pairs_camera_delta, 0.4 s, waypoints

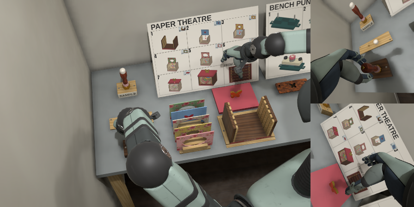R 281 -131 1168, 8 57 82, -51 -68 52, 81, tips 13 -10 103, 18 89 104, 3 90 105, -11 90 102. L -85 108 1098, 19 67 72, 57 52 -64, 36, tips 13 -15 104, 20 -63 106, 5 -64 106, -9 -34 55. Base. Camera 1856, -8 -57 -82

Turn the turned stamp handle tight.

R: position x=+1 y=+0 z=+0 rotation rx=+0.0 ry=-0.1 rz=+0.0 | L: position x=+1 y=+1 z=+1 rotation rx=-4.4 ry=-29.2 rz=-41.4 grip=+1 thumb thumb_x=+0 thumb_y=+1 thumb_z=+0 index index_x=+1 index_y=+0 index_z=+0 middle middle_x=+0 middle_y=-1 middle_z=+0 ring ring_x=+0 ring_y=+0 ring_z=+0 | base forward=+0 left=+0 turn_left=+0.0
